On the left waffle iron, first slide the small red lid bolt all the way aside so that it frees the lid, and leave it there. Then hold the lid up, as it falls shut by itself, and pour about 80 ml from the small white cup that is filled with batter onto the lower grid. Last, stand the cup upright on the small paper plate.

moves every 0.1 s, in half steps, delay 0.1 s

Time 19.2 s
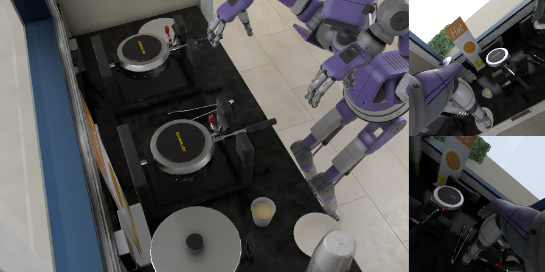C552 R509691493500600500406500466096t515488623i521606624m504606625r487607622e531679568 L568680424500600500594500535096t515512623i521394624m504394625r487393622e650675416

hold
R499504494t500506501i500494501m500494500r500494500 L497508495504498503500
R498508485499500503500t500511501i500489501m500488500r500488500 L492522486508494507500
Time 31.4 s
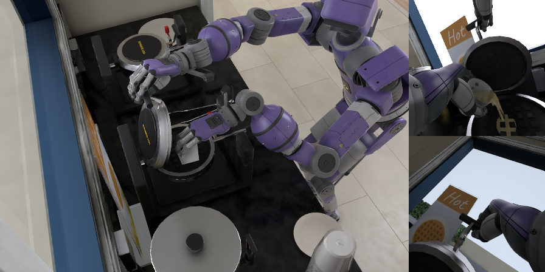C552 R446686428436550442463413467000t515539624i521551625m504552624r488548622e531702521 L473729422441579483560557556055t515490624i521419625m504420626r487422621e572752422

L501502506486500496500
L500500504487500498500
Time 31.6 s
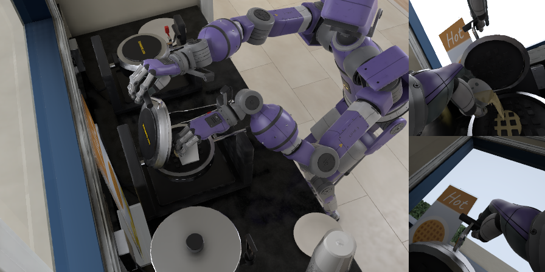C552 R446686428436550442463413467000t515539624i521551625m504552624r488548622e531702521 L473730422442579479561559553055t515490624i521419625m504420626r487422621e572752422

L500502504489500497500
L501502506488500495500
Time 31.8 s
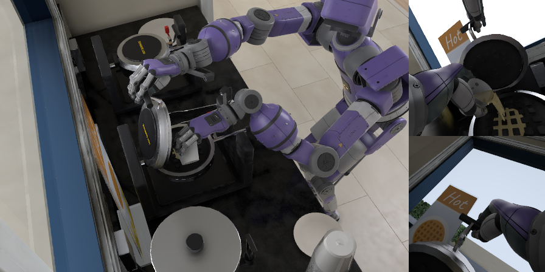C552 R446686428436550442463413467000t515539624i521551625m504552624r488548622e531702521 L473730422443578476562561550055t515490624i521419625m504420626r487422621e572752422

L501502506486500496500
L499504507486500496500
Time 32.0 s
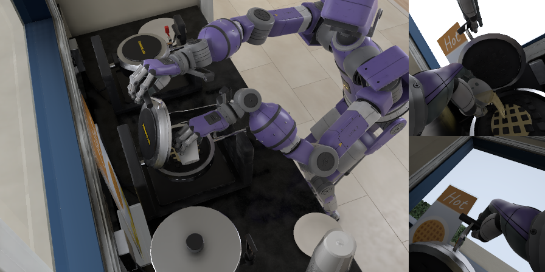C552 R446686428436550442463413467000t515539624i521551625m504552624r488548622e531702521 L473730423444578472563562547055t515490624i521419625m504420626r487422621e572752422

L500504504488500495500
Le500492496
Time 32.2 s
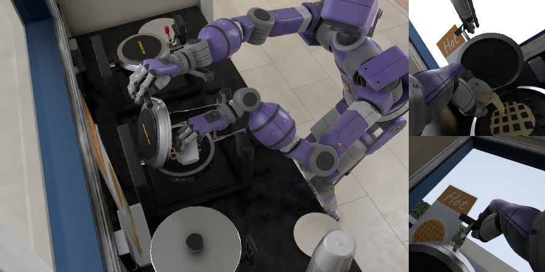C552 R446686428436550442463413467000t515539624i521551625m504552624r488548622e531702521 L472731423446578468564563544055t515490624i521419625m504420626r487422621e571751422

L501500502
hold
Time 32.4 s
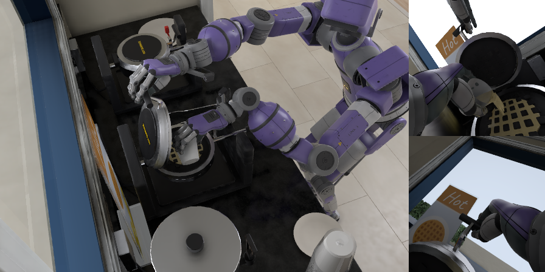C552 R446686428436550442463413467000t515539624i521551625m504552624r488548622e531702521 L472731423446578468564563544055t515490624i521419625m504420626r487422621e571751421

L501498502498500501500
hold
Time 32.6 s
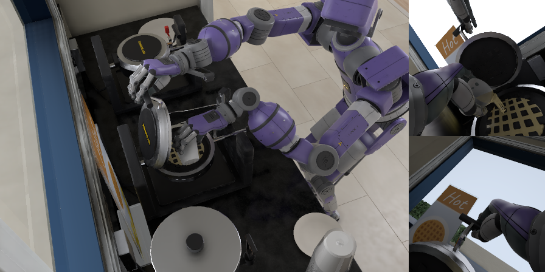C552 R446686428436550442463413467000t515539624i521551625m504552624r488548622e531702521 L472731423446577467564563544055t515490624i521419625m504420626r487422621e572751421

hold
hold
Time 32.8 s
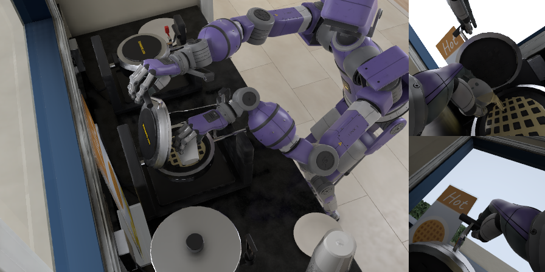C552 R446686428436550442463413467000t515539624i521551625m504552624r488548622e531702521 L472731423446577467564563543055t515490624i521419625m504420626r487422621e572751421

hold
L503494496516500505500
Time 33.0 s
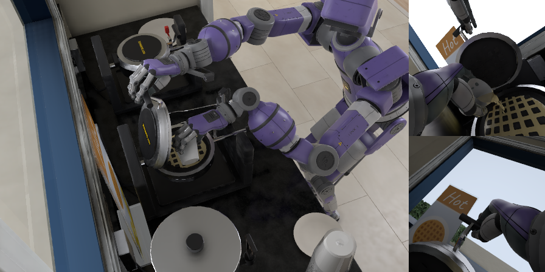C552 R446686428436550442463413467000t515539624i521551625m504552624r488548622e531702521 L472731423446577467564563543055t515490624i521419625m504420626r487422621e572751421

L505490493530500509500
L506488490534500511500
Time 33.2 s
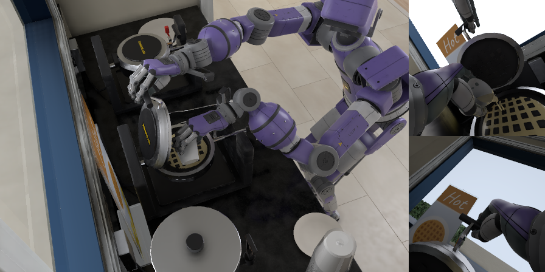C552 R446686428436550442463413467000t515539624i521551625m504552624r488548622e531702521 L473730422443579476562560550055t515490624i521419625m504420626r487422621e572751421

L504488491534500511500
L504490491534500511500
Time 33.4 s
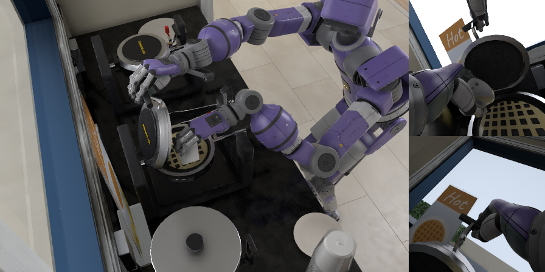C552 R446686428436550442463413467000t515539624i521551625m504552624r488548622e531702521 L473729422440579486559556558055t515490624i521419625m504420626r487422621e572752421

L505492493534500511500
L504494495534500511500
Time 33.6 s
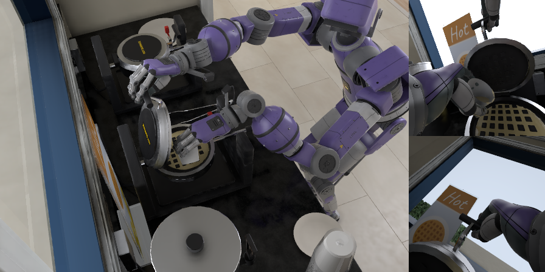C552 R446686428436550442463413467000t515539624i521551625m504552624r488548622e531702521 L473728421436577496557550565055t515490624i521419625m504420626r487422621e573754422

L503494496536500512500e505510502
L502496495536500512500
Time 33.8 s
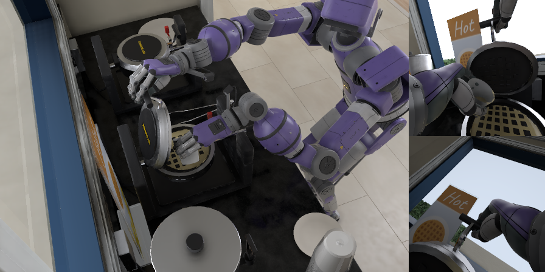C552 R446686428436550442463413467000t515539624i521551625m504552624r488548622e531702521 L473728421433574507555544571055t515490624i521419625m504420626r487422621e573755422

L503498494534498511500
L506500494533498509500
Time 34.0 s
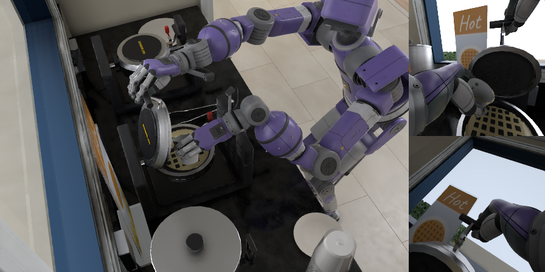C552 R446686428436550442463413467000t515539624i521550625m504552624r488548622e531702521 L473727420430569516553536577055t515490624i521419625m504420626r487422621e574757423

L512498489534500511500
L528494468534500511500
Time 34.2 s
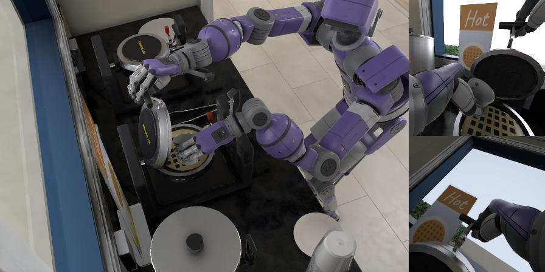C552 R446686428436550442463413467000t515539624i521551625m504552624r488548622e531702521 L474727420427564524552528581055t515489624i521419625m504420626r487422621e574759423

L546492447534500511500
L559492433534500511500
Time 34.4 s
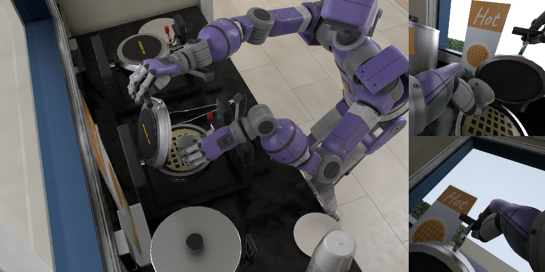C552 R446686428436550442463413467000t515539624i521550625m504552624r488548622e531702521 L479726414424557532550520584055t515489624i521419625m504420626r487422621e578761421

L564492430534500511500e549518468
L567492431531500510500
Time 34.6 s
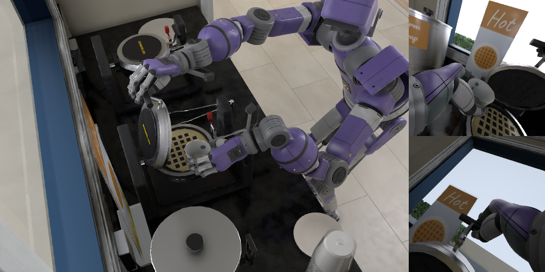C552 R446686428436550442463413467000t515539624i521551625m504552624r488548622e531702521 L486725407422549539550511586055t515489624i521419625m504420626r487422621e583763418

R506498503 L571496435525500509500
R521500509504502495500 L580506446516500505500
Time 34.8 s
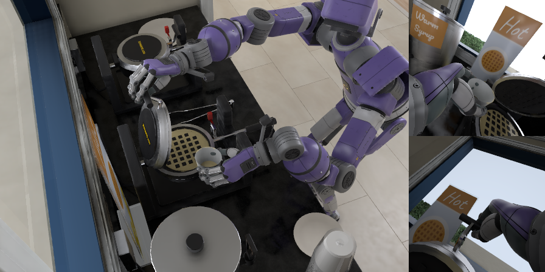C552 R446686428436550442463413467000t515539624i521551625m504552624r488548622e530702522 L493724400420542544549504587055t515489624i521419625m504420626r487422621e589765415

R538504515507504492500 L589514458
R561510523511508487500 L591516466
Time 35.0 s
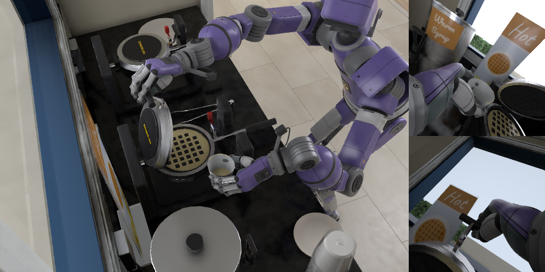C552 R450687430436553444460415466000t515539624i521550625m504552624r488548622e528701528 L503726395420540545549501587055t515489624i521419625m504420626r487422621e596768413

R576516529514510483500 L592518467500500500500
R580522529515512482500t501512497i499496498 L590520468
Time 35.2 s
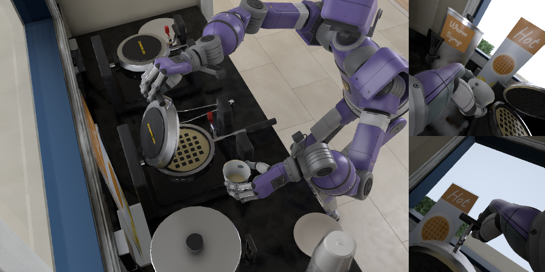C552 R457689433437559449454419464000t514539624i521550625m504552624r488548622e525698535 L513728391420539545549501587055t515489624i521419625m504420626r487422621e604771411

R583526529516512480500 L593520469
R579534527516512480500 L592520467
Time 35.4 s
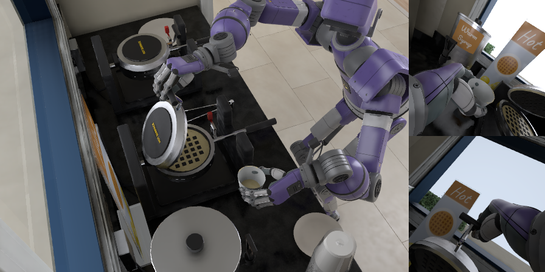C552 R466693436439566456446424462000t515539624i520551625m504552624r488548622e525695540 L523730388419539545549501587055t515489624i521419625m504420626r487422621e612774411

R574538525516510480500i500494498 L590520468
R568544524515510478500 L588520469
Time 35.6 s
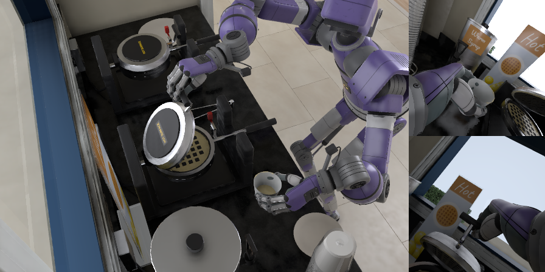C552 R473698439442572462440430461000t515540624i521552626m504552624r488548622e525693542 L532733384419539545549501587055t515489624i521419625m504420626r487422621e618776412

R567550522513512479500 L590520468
R559556520513512479500e506488499 L585526468
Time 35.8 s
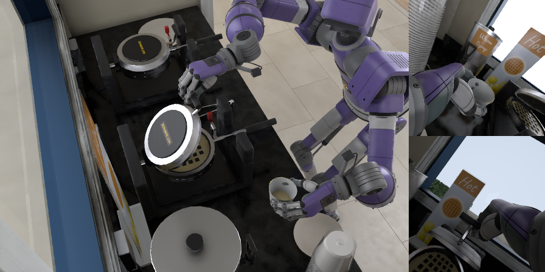C552 R481704442446578468433437461000t515540625i521554626m504552624r488548622e525692543 L543735381419539545549502587055t515489624i521419625m504420626r487422621e624778413

R554560518513512479500 L582536470e534522520
R551566517512512477500 L575552479e529532532
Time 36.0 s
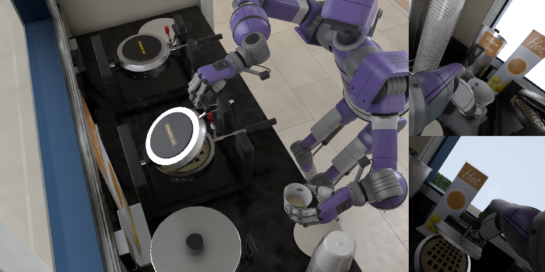C552 R487711444450583474427444461000t515540624i521554626m504552624r488548622e526691543 L552738378419539544549502587055t515489624i521419625m504420626r487422621e628780415

R545570516511512478500 L568568487
R536562512510510481500 L561576491
